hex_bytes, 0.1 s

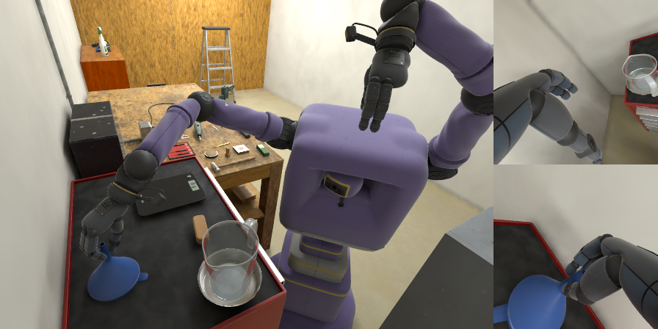R -288 483 367, -12 98 -17, -59 -21 -78, 10, tips 17 24 106, 26 50 107, 7 50 107. L 243 173 466, 0 100 0, 30 0 96, 83, tips 17 11 104, 26 -92 107, 7 -92 107. Camera 589, 3 55 84, 100 -6 0

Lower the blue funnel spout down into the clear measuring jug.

8018027F6800800800FFF80F84D7D98007CF7DD8007E27F18008008008008008000008007E0806800826800800826800
